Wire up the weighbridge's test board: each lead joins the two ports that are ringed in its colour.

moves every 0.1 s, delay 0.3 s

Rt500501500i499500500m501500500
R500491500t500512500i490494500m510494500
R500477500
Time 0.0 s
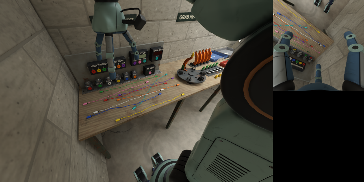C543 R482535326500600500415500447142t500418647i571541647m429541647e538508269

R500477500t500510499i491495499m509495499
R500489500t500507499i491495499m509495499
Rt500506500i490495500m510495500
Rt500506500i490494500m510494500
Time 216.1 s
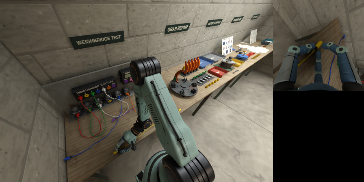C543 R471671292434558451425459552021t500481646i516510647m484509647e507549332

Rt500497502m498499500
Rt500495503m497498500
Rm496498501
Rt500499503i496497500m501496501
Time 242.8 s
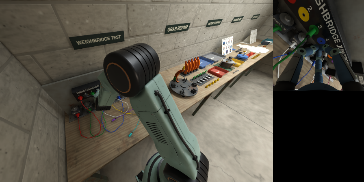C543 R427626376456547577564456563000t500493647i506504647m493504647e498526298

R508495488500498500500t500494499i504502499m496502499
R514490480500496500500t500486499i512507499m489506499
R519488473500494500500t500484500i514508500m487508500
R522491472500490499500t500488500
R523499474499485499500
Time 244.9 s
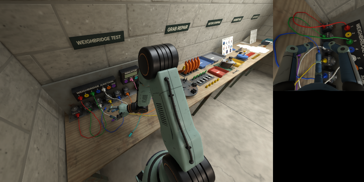C543 R453646344409542503482454587032t500476647i520512647m479512647e517534323

R479524498500496502500
R481515498500498501500
R487507498
R494503499
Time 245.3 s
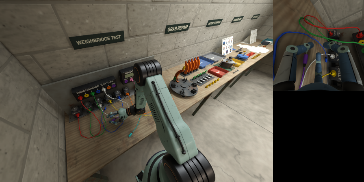C543 R446663342407535485469453583032t500476647i520512647m479512647e508557337

hold
hold
R499500500
R494502499
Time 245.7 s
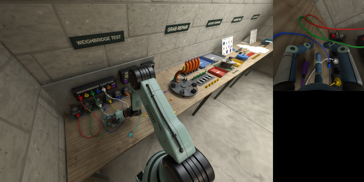C543 R441666341407534484468453582032t500476647i520512647m479512647e506559337

R489504498
R487506497
R487506497
R486505497
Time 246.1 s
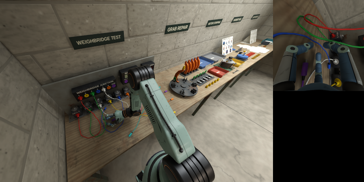C543 R440667341407534484468453582032t500476647i520512647m479512647e505559337

R486505498
R488504498
R490502498
R494500499
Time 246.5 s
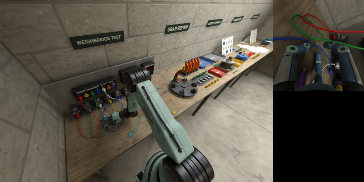C543 R434669340407534484468453582032t500476647i520512647m479512647e500562336

hold
hold
hold
hold
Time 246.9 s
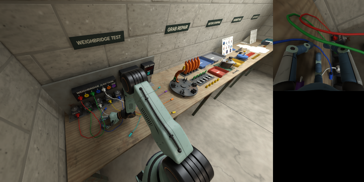C543 R430670339407534484468453582032t500476647i520512647m479512647e497563335

Rt500506500i495497500m505497500
hold
Rt500506500i495497500
Rt500506500i495496500m505497500
Rt500505500i495497500m505497500
Rt500506500i494497500m505497500
